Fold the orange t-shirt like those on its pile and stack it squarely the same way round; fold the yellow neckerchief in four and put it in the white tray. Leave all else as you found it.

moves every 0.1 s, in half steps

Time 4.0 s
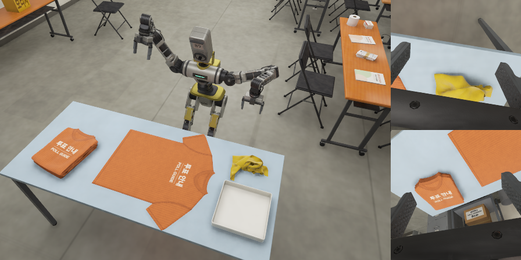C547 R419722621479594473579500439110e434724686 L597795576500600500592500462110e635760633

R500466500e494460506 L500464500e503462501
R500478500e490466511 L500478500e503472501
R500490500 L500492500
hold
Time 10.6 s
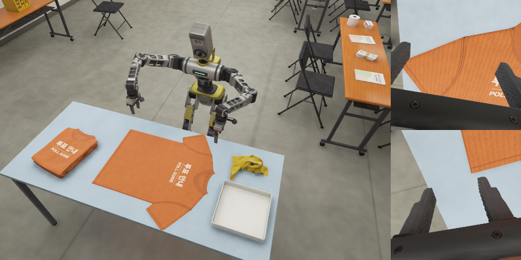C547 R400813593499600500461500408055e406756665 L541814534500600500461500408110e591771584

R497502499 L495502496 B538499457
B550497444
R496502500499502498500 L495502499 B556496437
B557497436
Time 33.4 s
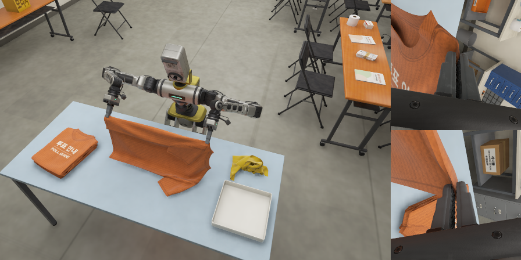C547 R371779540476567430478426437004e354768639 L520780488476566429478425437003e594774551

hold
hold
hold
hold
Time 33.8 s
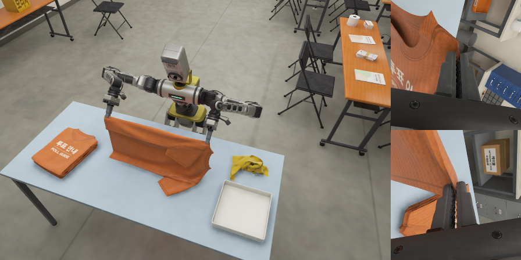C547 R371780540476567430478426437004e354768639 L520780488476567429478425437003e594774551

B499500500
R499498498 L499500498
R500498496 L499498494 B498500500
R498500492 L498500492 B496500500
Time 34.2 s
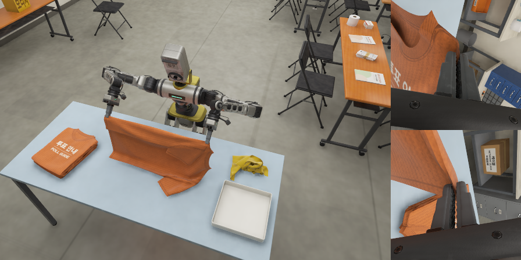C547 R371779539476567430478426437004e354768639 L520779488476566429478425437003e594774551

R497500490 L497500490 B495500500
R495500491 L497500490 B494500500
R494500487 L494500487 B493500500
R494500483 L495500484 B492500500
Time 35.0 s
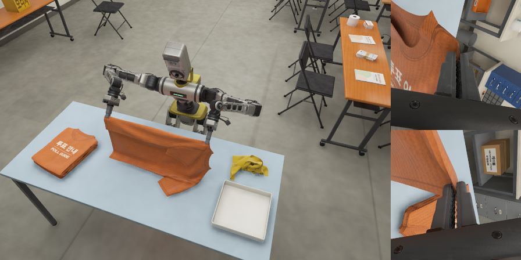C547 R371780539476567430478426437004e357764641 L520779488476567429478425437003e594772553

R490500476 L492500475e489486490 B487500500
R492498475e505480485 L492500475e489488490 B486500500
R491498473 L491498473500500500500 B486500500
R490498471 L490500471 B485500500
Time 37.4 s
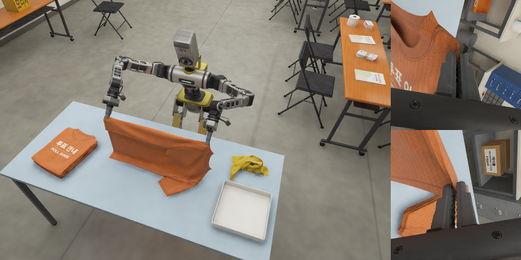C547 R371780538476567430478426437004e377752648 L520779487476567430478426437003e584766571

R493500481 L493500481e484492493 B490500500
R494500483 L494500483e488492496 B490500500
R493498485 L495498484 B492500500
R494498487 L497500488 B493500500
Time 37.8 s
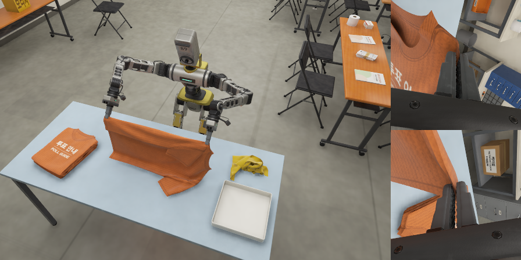C547 R371779538476567430478426437004e380752648 L520779487476567429478425437003e582765574

R495502489 L497502488 B494500500
R498500492 L497500490 B495500500
R499498494 L497498495 B497500500
L498500497 B498500500
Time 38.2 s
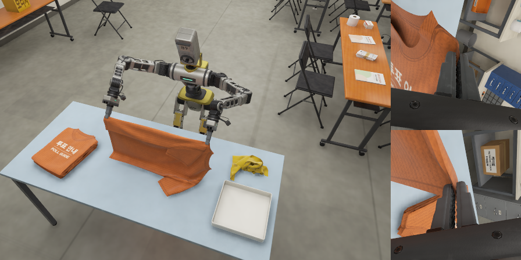C547 R371779538476567430478426437004e381752648 L520779487476567429478425437003e581765575

R498500497
hold
hold
hold
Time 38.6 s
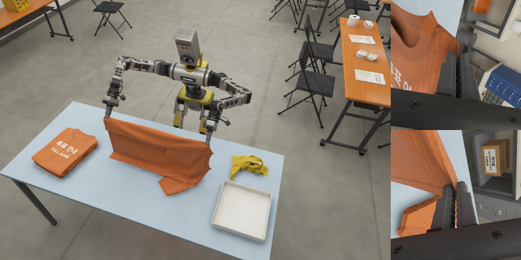C547 R371779537476567430478426437004e381752648 L520780487476567429478425437003e581765575

L500500500
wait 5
R505516516 L505516516502500499500
R510532532502500499500 L511532530
R512540539503500498500 L514540538502500499500
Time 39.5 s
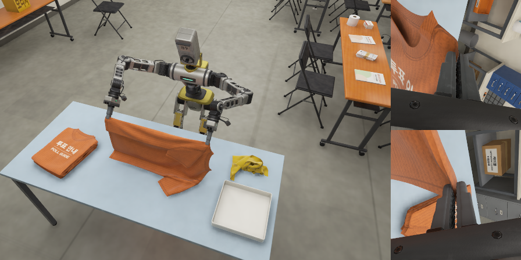C547 R372783541477567430478426436004e380753651 L521783490476567430478426436003e584767576

R514538538 L514538538504500500500
R513540537504500500500 L513540537
R513540537 L513540537504500500500
R511540538504500500500 L513540537503500498500
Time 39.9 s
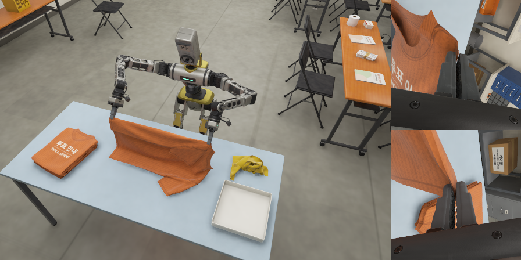C547 R375791549477569432478428435004e376756658 L524791498477569431478427435003e591770580

R512540539 L513540537503500498500
R513540537503502498500 L513540537503500498500
R513540537 L513538537504500500500
R511540538503500498500 L514540538504500500500
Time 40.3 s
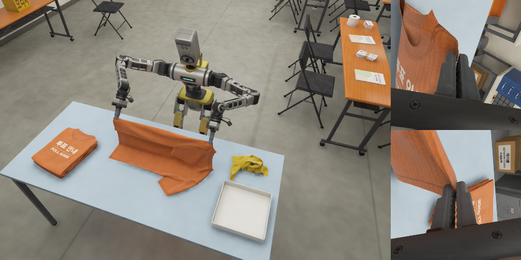C547 R378800557477571433477429433004e373760664 L526800506477571433477429433003e597774584

R512540539504500500500e493510527 L514540538503500498500
R514540538504500500500e494512525 L513538537503500498500
R513538537e491526527 L513540537504502500500
R511540538503500498500e489536528 L513540537504502500500
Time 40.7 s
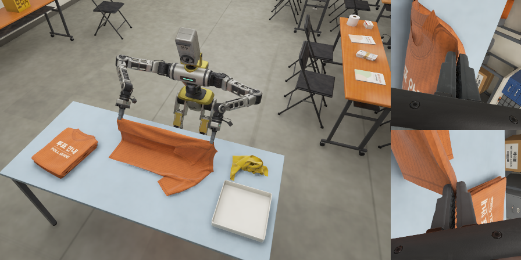C547 R380808565477572435477431432004e372764670 L529808514478572435476431432003e602777588

R513538537503500498500e492528526 L513538537504500500500
R513540537504500500500 L513540537503500498500
R513540537 L513540537503500498500
R513538537504500500500 L512538535503500498500
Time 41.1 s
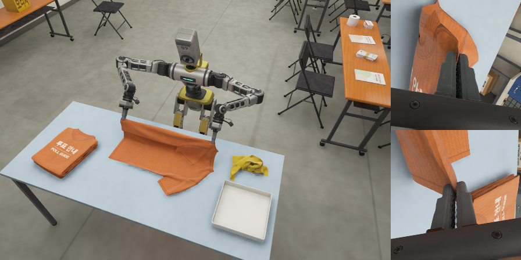C547 R383817573478574436476433430004e370770675 L532817522478574436476433430003e606779593

R512536535505500497500 L512536535506500499500
R511536533505500497500 L511536533506500499500
R511536533504500500500 L511536533
R512536535504500500500 L514536534503500498500
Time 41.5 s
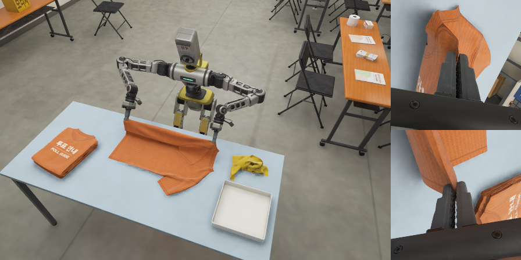C547 R385825580479576439475435428004e370774680 L534825529479576439475435428003e609781597

R512536535505500497500 L514536534505500497500
R511536533505500497500 L513536532506500499500
R513536532506500499500 L511536533506500499500
R513536532 L514536534506500499500
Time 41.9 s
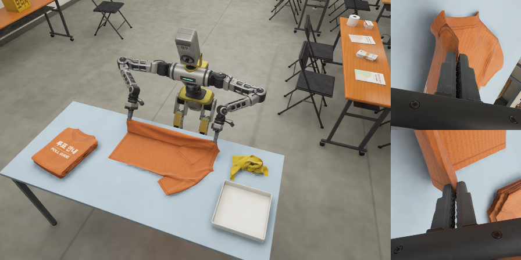C547 R388832588480579442475438425004e370777685 L537832536480579442474438426003e612783601

R512536535503500498500 L512536535505500497500
R512538535505500497500 L512536535503500498500
R511536533 L511536533504500500500
R511532530504500500500 L511534530504500500500
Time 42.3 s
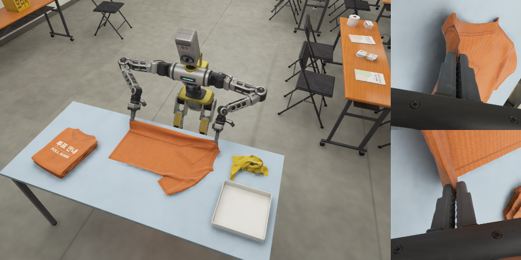C547 R390840595481580444474441424004e370781689 L539840543480580444474441424003e614784605

R510530529504500500500 L509530527503500498500
R509530527 L509528527503500498500
R508528525503500498500 L511528526503500498500
R508528525 L509530527504500500500
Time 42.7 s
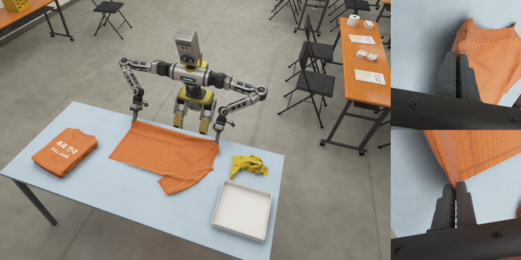C547 R392846601481582446473443422004e371783693 L541846549481582446473443423003e616784608

R509530527 L508530525504500500500
R509530527503500498500 L509528527
R509528527 L509528527503500498500
R509528527504500500500 L509530527
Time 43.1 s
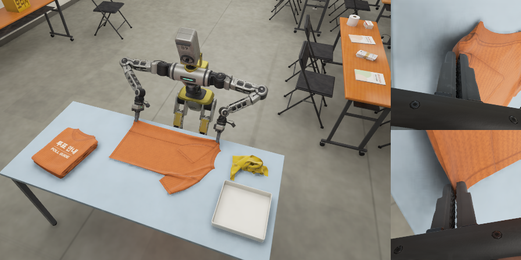C547 R394853606482583447473444421004e372784696 L543853555482583448473445421003e617785610

R510526524 L510526524
R506516513 L507516515502500499500
L501506506
hold
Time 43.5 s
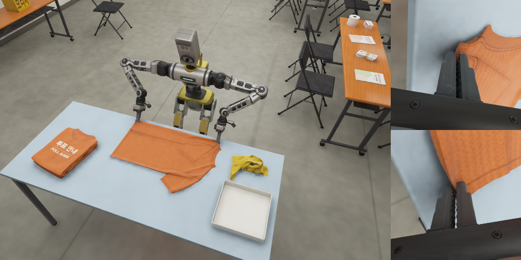C547 R395856610482584448473445421004e372785697 L544856558482584448472445421003e617785611

hold
hold
R501498502500500500509 L500498500500500500510
R501496502500500500522 L500496500500500500523
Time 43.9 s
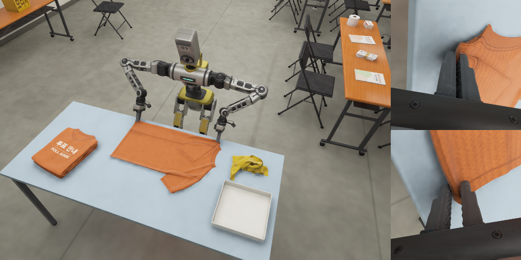C547 R395856610482584448473445421025e372785697 L544856558482584448473445421018e617785611

R501494502 L501494502
R500496504502500499500 L502494503502500499500
R504492514508500498500 L506492513508500498500
R508492525516500495503 L508492525516500495504
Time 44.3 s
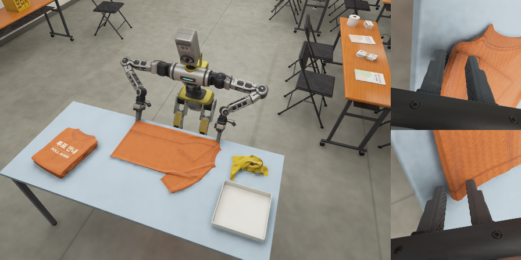C547 R396855612483586452472449419029e373785699 L545855560483586452472449419030e618784612

R511492530519500493500 L510492532519500493500
R510490529521500492500 L510490529521500492500
R505478516521500492500 L508480516523500491500
R499466503524500493505 L504468502523500491504
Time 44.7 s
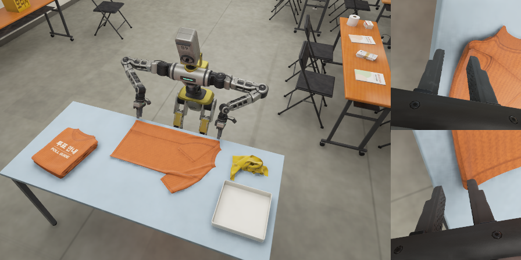C547 R398851617488593466470464412034e373785700 L547851565489593466469464412034e618784613

R498462497525500492500 L500462496524500493500
R500460496524500493500 L498460497524500493500
R501458497523500491500 L498458497523500491500
R501462497523500491500 L498460497523500491500
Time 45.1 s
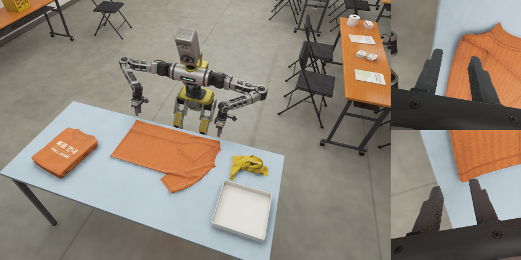C547 R398842616494598483468482407034e371781692 L547842565494598482468481407034e615783607

R499476498 L499476498516500495500
R499492498504500500500 L500492500506500499503
hold
hold
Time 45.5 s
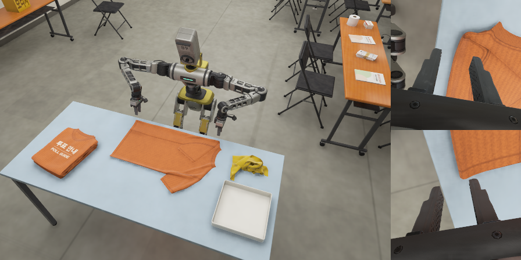C547 R397840616495599487468486406034e370780688 L547840565495599487467487406037e614783604

R500500500
hold
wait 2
R492494479502500499500 L467494473502500499500
R484486458503500498500e495488456 L436486445503500498500
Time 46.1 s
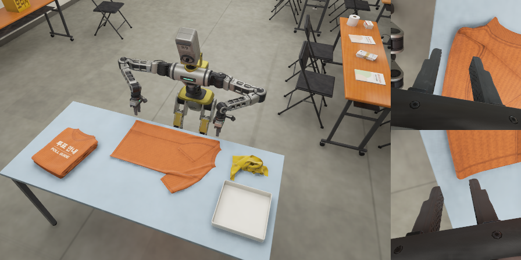C547 R397839613495599487468487406034e370779687 L542839561496599488467487406037e612783600

R479482447506500499500e494490448 L419482432505500497500e427492404
R481482449506500499500e497486445 L420480434504500500500e423486416
R482482450505500497500 L423480435504500500500
R481482449503500498500 L423482435503500498500
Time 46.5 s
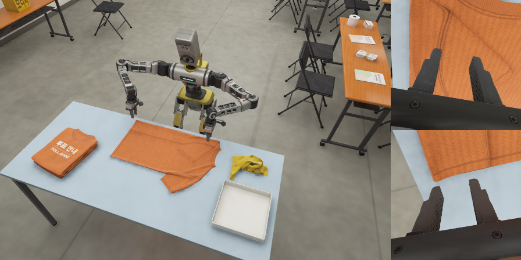C547 R392835602497600492468491406034e369776675 L526835546497600492467492406037e595781582

R481482449504500500500 L421482436503500498500
R480480451504500500500 L423482435503500498500
R480480451505500497500 L423482435504500500500
R481482449505500497500 L423482435504500500500
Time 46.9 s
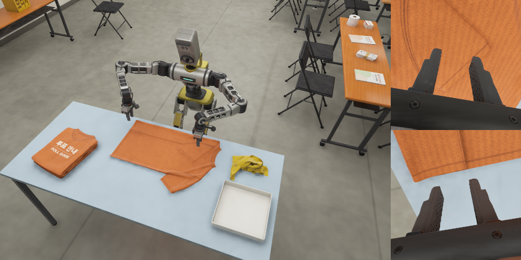C547 R388831591499600496467496406034e371773665 L509831532498600496467496406037e576780570

R481482449504500500500 L423482435503500498500
R482482450504500500500 L424482436503500498500
R482484455 L429482440502500499500
R483486457503500498500 L435484443502500499500
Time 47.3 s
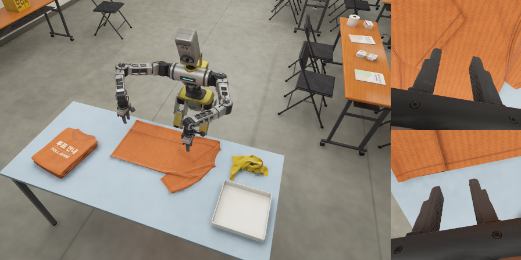C547 R384828581500600499468499405034e373771654 L493828519500600500467500406037e552778565

R487488468e513490464 L452488456502500499500
Re507490484 L478494479
hold
hold
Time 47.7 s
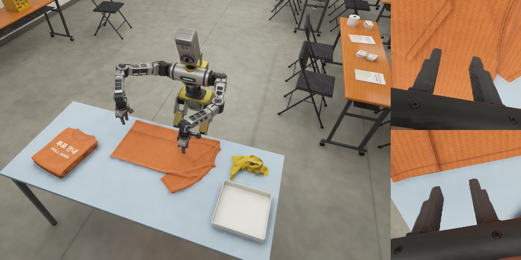C547 R384826578500600500468500405034e375769650 L489826515500600500467500406037e539777566

hold
hold
B501500500
B508500500
R499500498 B520500500
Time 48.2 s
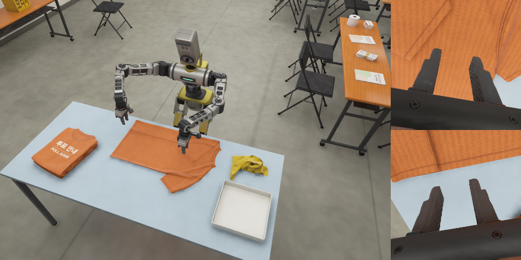C547 R383826577500600500468500405034e375769649 L489826514500600500467500406037e539777565

B535500500
B547500500
B556500500
B561500500
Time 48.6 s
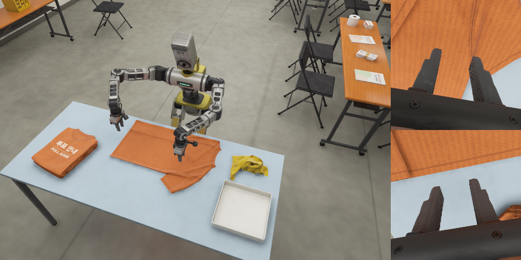C547 R377826559500600500468500405034e369769631 L482826496500600500467500406037e533777548

B561500499
B556500499
B548500500
B538500500
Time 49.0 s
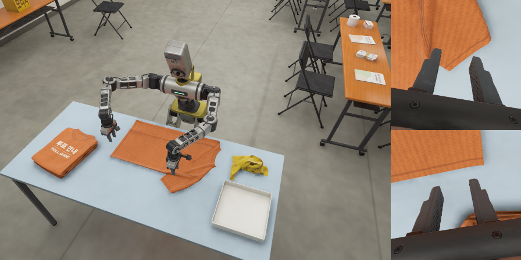C547 R369827536500600500467500405034e361769608 L474827473500600500467500406037e525777525

B525500500
hold
hold
hold
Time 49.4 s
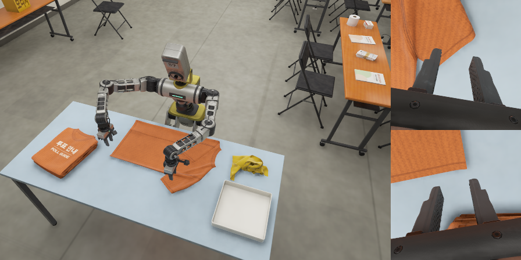C547 R367826530500600500467500405034e359769602 L472826467500600500467500406037e523777518

hold
hold
hold
hold
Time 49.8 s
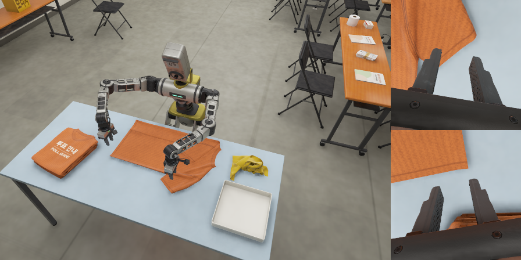C547 R367826531500600500467500405034e359769603 L472826468500600500467500406037e523777519

R500532500 L498532497
R498564501 L496564493
R499582503 L495582489
R499578503 L495578489
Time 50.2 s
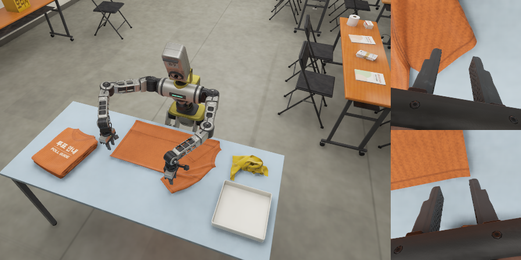C547 R367839531500600500468500405034e358773602 L472839466500600500467500406037e521783519

R499576503 L495578491
R498574501 L496574493
R498556501 L497556495
R500534500 L501534497
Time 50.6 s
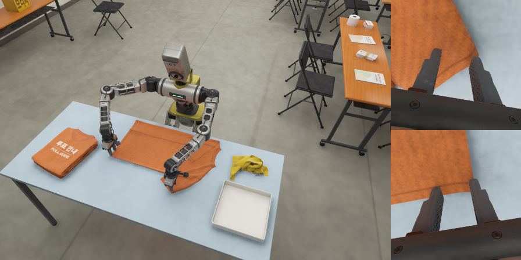C547 R366853531500600500467500405034e358779601 L471853464500600500467500406037e516791520

R502522499 L500522500
R500522500 L500522500
R500522500 L499522498
R501522502 L500520500
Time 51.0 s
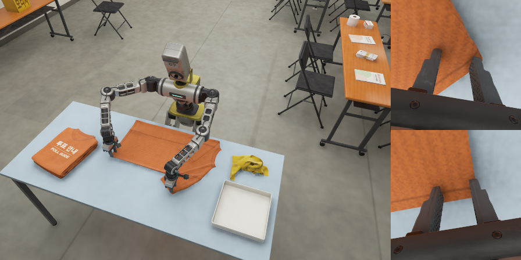C547 R367858531500600500468500405034e359781600 L471858464500600500467500406037e515793521

R500514500 L498514501500500500497
L500506500
hold
hold
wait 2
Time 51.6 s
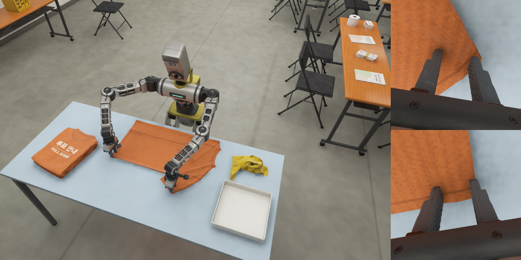C547 R367858531500600500467500405034e359782600 L471858464500600500467500406034e515794521

R500504500500500500497 L501506502500500500497
hold
R499504503
hold
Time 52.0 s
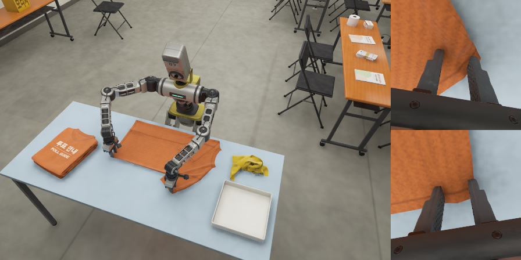C547 R367858531500600499468499405031e359782600 L471858464500600499467499406031e516794521

hold
L502506503
R499504503502500499496 L502506503502500499497
R500504504 L502506503502500499497
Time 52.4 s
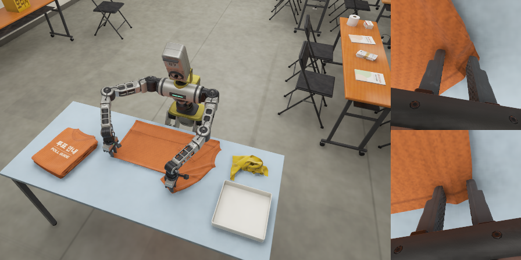C547 R367858531500600500468500405028e359782600 L471858465500600499467499406029e516794521

hold
L502506503
hold
L502506503
